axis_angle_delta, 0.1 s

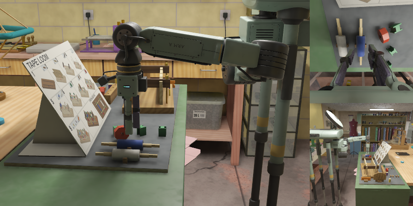R 563 355 947, 0 0 -100, 0 -100 0, 38. Base. Camera 400 1306 1306, 9 -95 -29, -100 -10 0

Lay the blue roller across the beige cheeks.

position: 0.2 0.3 -1.2; rotation: 0.79 -0.51 -0.34 0.5
base: 0.0 0.0 0.0
